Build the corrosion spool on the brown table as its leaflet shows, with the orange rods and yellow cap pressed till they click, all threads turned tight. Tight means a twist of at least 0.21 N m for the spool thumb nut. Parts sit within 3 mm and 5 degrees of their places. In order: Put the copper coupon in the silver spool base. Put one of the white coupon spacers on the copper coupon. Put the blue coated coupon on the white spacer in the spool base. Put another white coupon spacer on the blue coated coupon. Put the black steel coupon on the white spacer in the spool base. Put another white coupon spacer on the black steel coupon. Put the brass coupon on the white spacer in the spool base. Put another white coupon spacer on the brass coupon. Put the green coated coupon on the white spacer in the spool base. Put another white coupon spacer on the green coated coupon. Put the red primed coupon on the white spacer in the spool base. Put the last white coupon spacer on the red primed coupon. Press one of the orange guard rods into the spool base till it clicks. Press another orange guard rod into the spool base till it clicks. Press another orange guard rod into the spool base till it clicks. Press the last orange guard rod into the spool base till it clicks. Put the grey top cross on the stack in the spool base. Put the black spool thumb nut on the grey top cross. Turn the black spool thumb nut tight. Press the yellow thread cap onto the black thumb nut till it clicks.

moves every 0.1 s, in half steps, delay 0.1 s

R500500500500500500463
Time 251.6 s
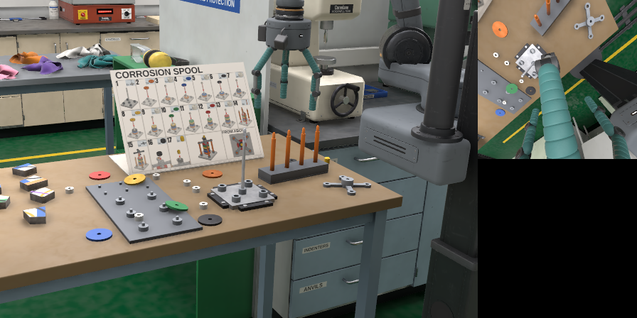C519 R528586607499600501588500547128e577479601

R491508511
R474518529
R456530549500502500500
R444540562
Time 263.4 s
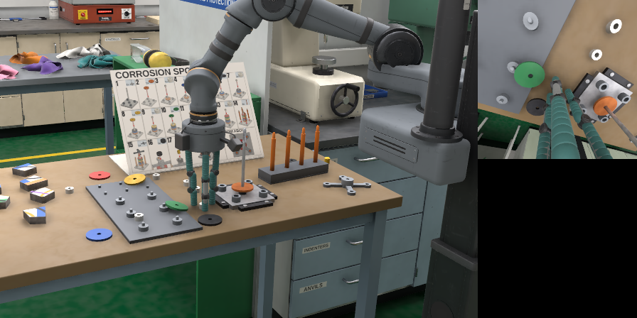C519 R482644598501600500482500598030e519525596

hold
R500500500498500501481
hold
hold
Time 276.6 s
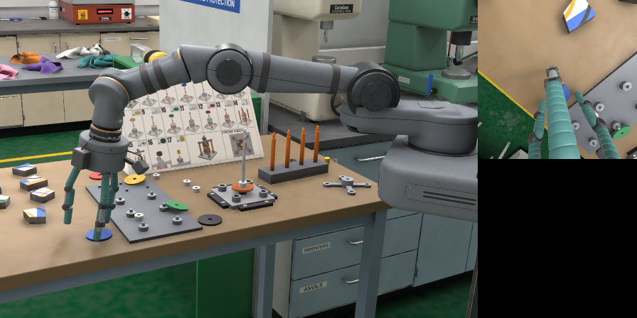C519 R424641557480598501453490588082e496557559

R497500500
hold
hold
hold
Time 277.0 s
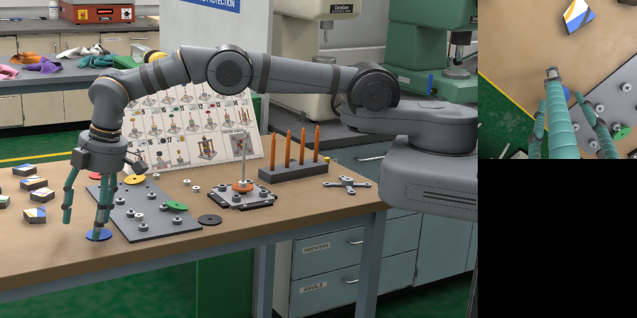C519 R423641557479598501453489588082e496557559

R500510500
R500518500498500501500
R500516500
hold
R500500500
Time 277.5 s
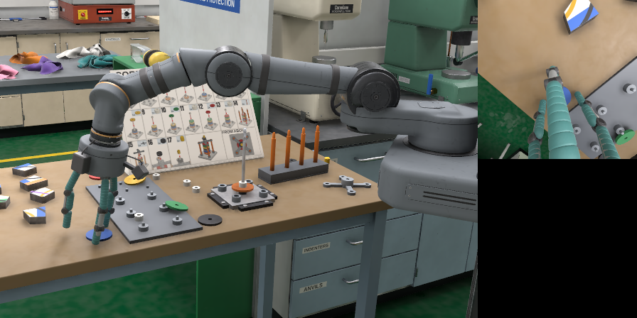C519 R423644557479598500453490588082e496558559

hold
R500500500500500500476
hold
hold
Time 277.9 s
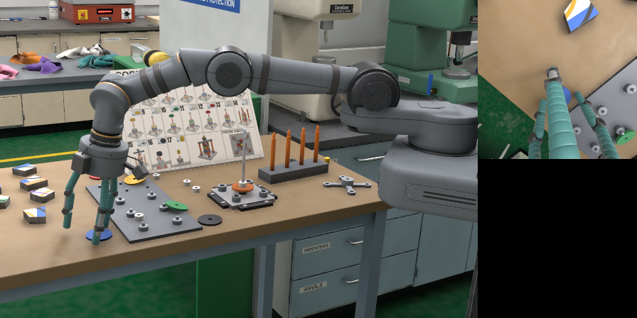C519 R423644557479598500453490588079e496558559

hold
hold
hold
R500498503
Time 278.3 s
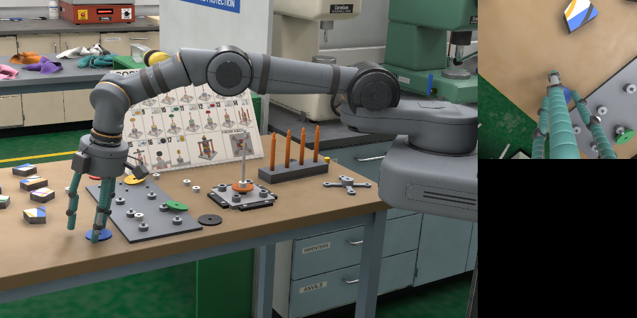C519 R423644557479598500453490588063e496557559

R507482507
R519462516
R542450534
R563450551
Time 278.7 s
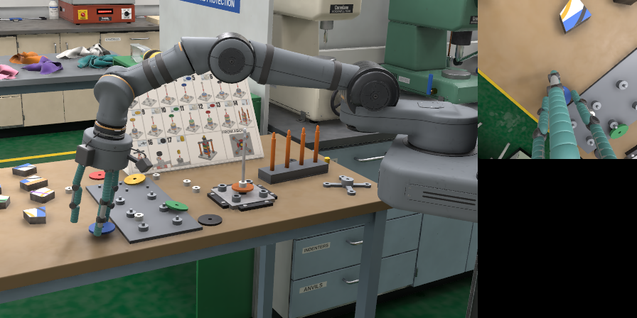C519 R426639559478598500453489588062e497551561

R573452558
R576454559
R575454557
R575454557
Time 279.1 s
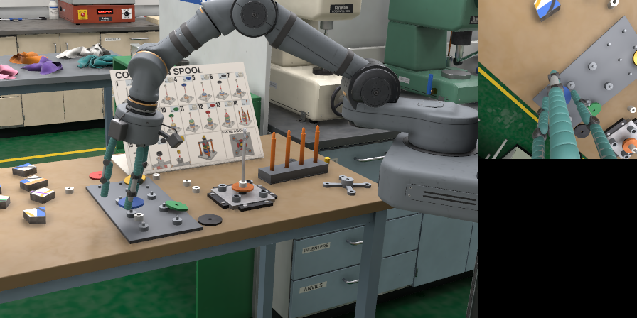C519 R443627572477597500453489588062e510526573

R576454559
R576454559
R573454558
R572456556
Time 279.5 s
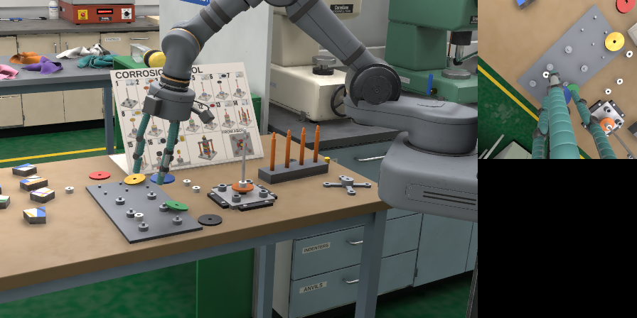C519 R457618583477597500453489588062e521515579

R572456556
R573454558
R573452558
R573454558
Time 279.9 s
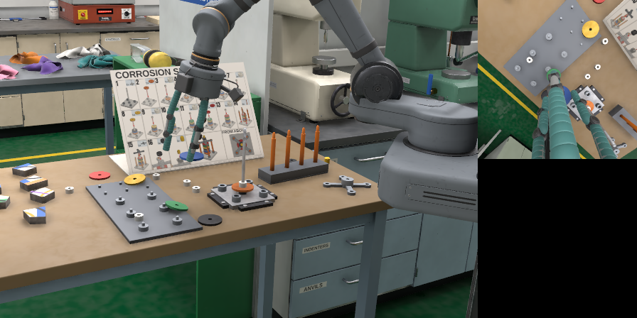C519 R473609595478598500453489588062e536506587

R572456556
R570456553
R560462546
R546472536
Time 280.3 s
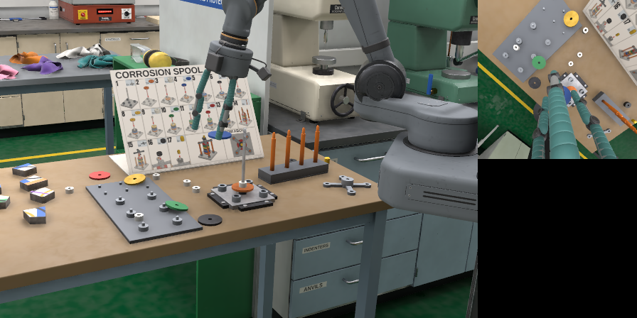C519 R488599607478598500453489588062e552499592

R527482525
R512490513
R503496505
hold
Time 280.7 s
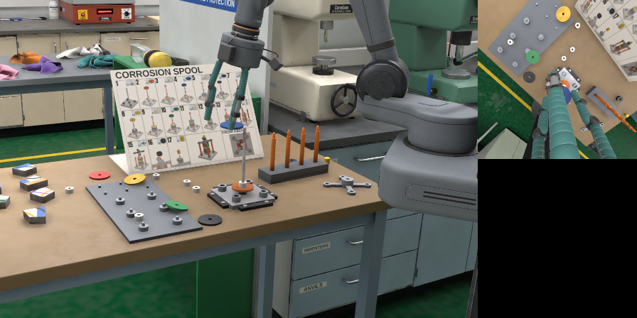C519 R493596611479598500453490588062e559497594

hold
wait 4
R517500510
R532500521
R536500523
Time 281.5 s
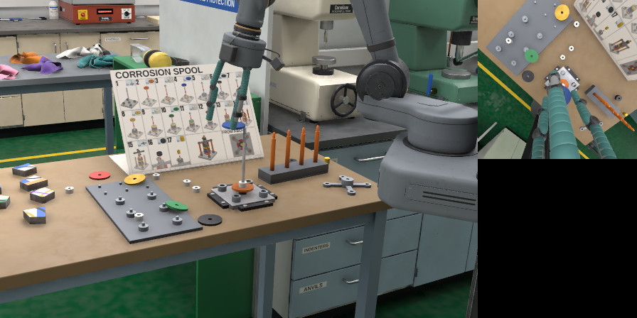C519 R497596614479598501453489588062e561497595

R530500518
R518504512
R509506506
R502506503
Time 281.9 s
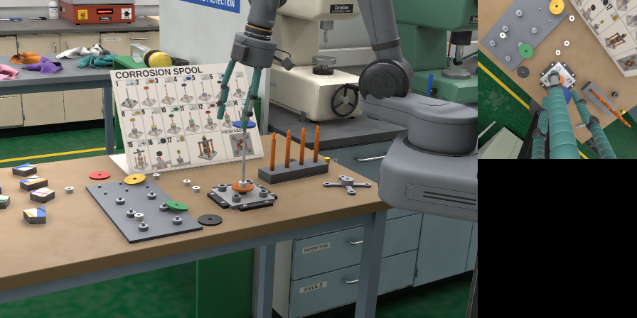C519 R501597616479598500453490588062e564496596

R501504502
R500506500
R500508500
R500512500
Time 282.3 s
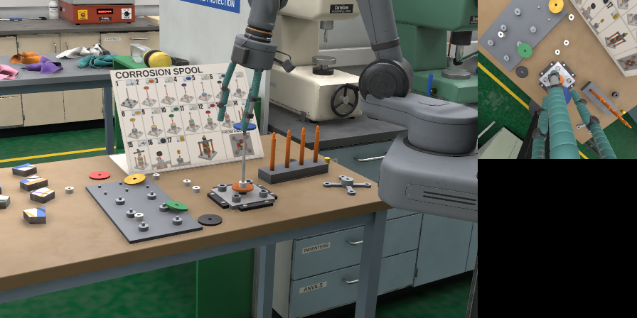C519 R501598617479598500453490588062e564497597

R500518500
R502538499
R500560500
R500584500
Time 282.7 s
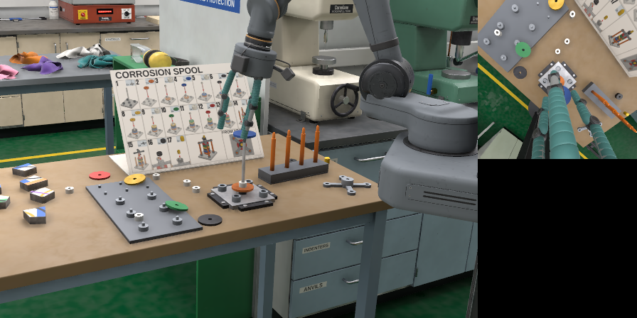C519 R501604616479598500453490588062e562497598

R501598502
R503600500
R503590500
R503566500
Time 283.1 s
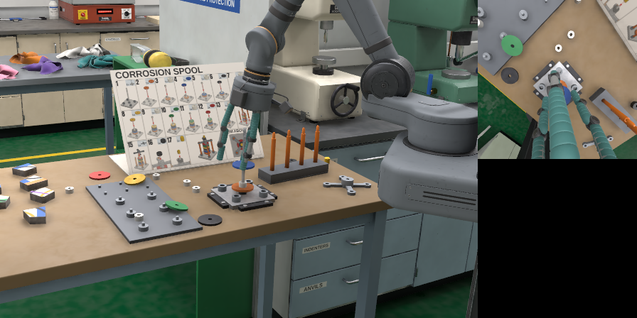C519 R501625616479598500453490588062e550504603

R502542499
R500520500
hold
hold
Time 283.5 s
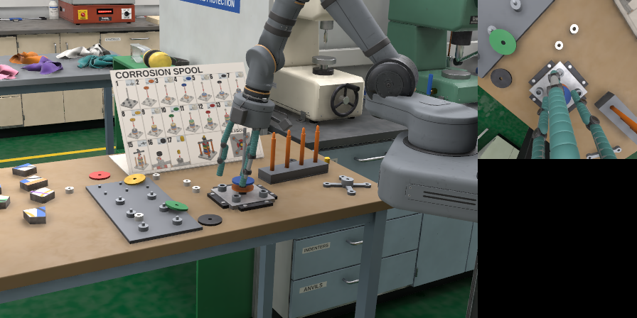C519 R501633616479598500453490588062e544509607

hold
R500498500500500500512
hold
R500498500
R500496500
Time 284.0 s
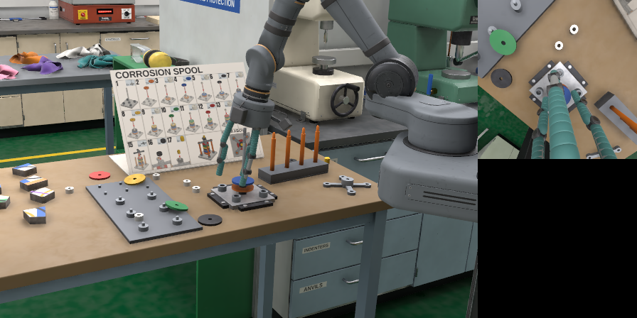C519 R501633617479598500453490588067e544509607

R490488503500502497500
R475482506501502494500
R448492513499504488500
R426506521499506481500
